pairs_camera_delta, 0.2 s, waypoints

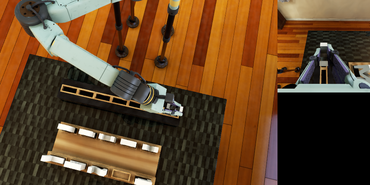R 129 58 891, 68 32 66, -22 95 -23, 17. Base. Camera 1745, 1 -24 -97

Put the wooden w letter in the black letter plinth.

position x=+0 y=+4 z=+17 rotation rx=-0.5 ry=+0.6 rz=-0.1 grip=-17 | base forward=+0 left=+0 turn_left=+0.0
